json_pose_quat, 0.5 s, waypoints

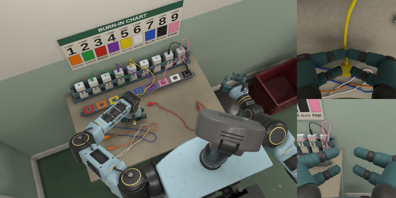R 419 -362 977, 100 0 -9, 1 -100 0, 22, tips 19 -19 109, 19 19 109, -19 19 109, -19 -19 109. L 446 127 815, 0 0 -100, -19 -98 0, 0, tips 19 6 108, 19 -7 108, -19 -14 108, -19 14 108. Base. Camera -38 223 2125, 39 -14 -91, -37 -93 -1
{"right": {"position": [0.419, -0.362, 0.977], "rotation": [0.000, -0.737, -0.003, -0.676], "gripper": 0.022, "thumb": [0.019, -0.019, 0.109], "index": [0.019, 0.019, 0.109], "middle": [-0.019, 0.019, 0.109], "ring": [-0.019, -0.019, 0.109]}, "left": {"position": [0.446, 0.127, 0.815], "rotation": [0.000, -0.995, 0.095, 0.001], "gripper": 0.000, "thumb": [0.019, 0.006, 0.108], "index": [0.019, -0.007, 0.108], "middle": [-0.019, -0.014, 0.108], "ring": [-0.019, 0.014, 0.108]}, "base": [0.000, 0.000, 0.000]}

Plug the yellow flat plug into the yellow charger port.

{"left": {"position": [0.457, 0.127, 0.838], "rotation": [-0.013, -0.993, 0.112, -0.022], "thumb": [0.019, -0.007, 0.096], "index": [0.019, 0.013, 0.088], "middle": [-0.019, 0.007, 0.089], "ring": [-0.019, -0.007, 0.089]}}
